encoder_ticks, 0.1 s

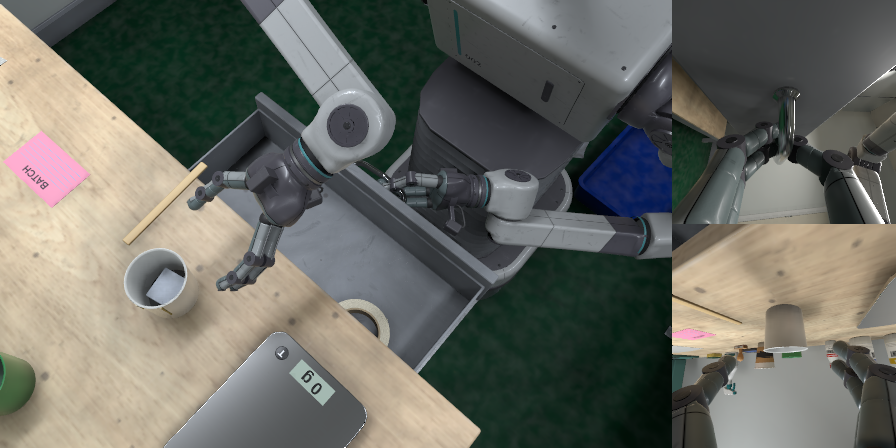R joints 147 28 -113 119 58 -90 22, 711 -103 254, 80 -31 -52, 36 93 0, 106, tips 0 -62 146, 12 61 147, -12 61 147. L joints 3 36 -42 132 -115 -7 -55, 422 -44 55, 68 -72 13, -9 10 99, 0, tips 0 -1 141, 12 -1 144, -12 -4 145. Torso joints 79. Camera 778 183 866, -28 -28 -92, -67 74 -2
3719,2364,758,3406,2710,1021,2300,106,0,-62,146,12,61,147,-12,61,147,2080,2453,1571,3550,743,1968,1425,0,0,-1,141,12,-1,144,-12,-4,145,79

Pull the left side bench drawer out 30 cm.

3719,2364,758,3406,2710,1021,2300,106,0,-62,146,12,61,147,-12,61,147,2060,2498,1541,3578,713,1931,1443,0,0,-21,127,12,15,134,-12,14,134,79
